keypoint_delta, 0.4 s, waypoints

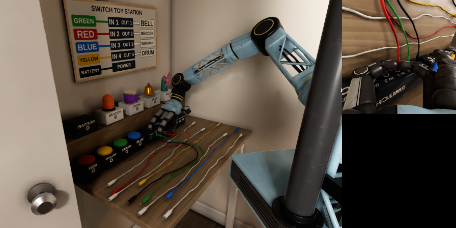R -31 490 1028, -32 84 -44, -49 -54 -68, 3, tips 0 -16 159, 30 95 176, 0 11 161, -30 94 176. Base. Camera 528, 0 35 94, 100 0 0

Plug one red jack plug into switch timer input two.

R489499506498498498502503504t500525480i500500500m500464469r500500500 B500500500
